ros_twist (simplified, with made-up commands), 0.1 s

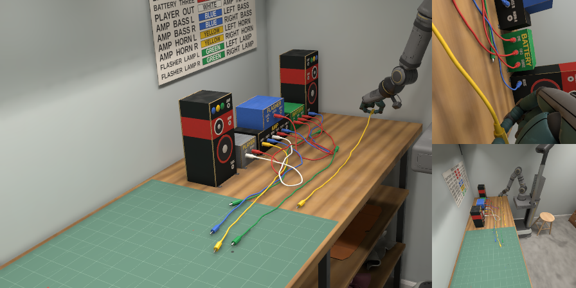R 401 -179 69, 10 -51 -86, 99 12 4, 2, tips 15 28 90, 16 48 92, 6 37 55. Base. Camera -145 1584 664, 54 -77 -35, -83 -55 -7

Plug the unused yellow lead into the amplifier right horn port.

twist: {linear: {x: 0.083, y: 0.089, z: 0.054}, angular: {x: 0.01, y: -0.04, z: 0.68}}
gripper: {position: 0.000}
thumb: {thumb_x: 0.000, thumb_y: 0.000, thumb_z: 0.000}
index: {index_x: 0.000, index_y: 0.000, index_z: 0.000}
middle: {middle_x: 0.000, middle_y: 0.000, middle_z: 0.000}
cmd_vel: {linear: {x: 0.000, y: 0.000}, angular: {z: 0.00}}
